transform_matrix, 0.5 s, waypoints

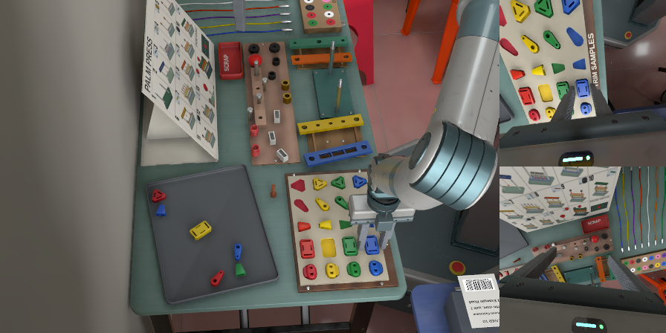R 596 85 977, 0 0 -100, 0 -100 0, 128. L 175 496 745, 0 0 -100, -93 -38 0, 38. Camera 170 1289 2029, 21 -57 -80, -95 -32 -2
right matrix: 1.000 -0.001 -0.002 0.596 -0.001 -1.000 -0.002 0.085 -0.002 0.002 -1.000 0.977; gripper: 0.128
left matrix: 0.380 -0.925 0.002 0.175 -0.925 -0.380 -0.004 0.496 0.005 -0.001 -1.000 0.745; gripper: 0.038

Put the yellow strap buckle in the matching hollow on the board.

right matrix: 1.000 -0.001 -0.002 0.596 -0.001 -1.000 -0.001 0.085 -0.002 0.001 -1.000 0.977
left matrix: 0.379 -0.925 0.003 0.176 -0.925 -0.379 -0.004 0.496 0.005 -0.001 -1.000 0.761; gripper: 0.032
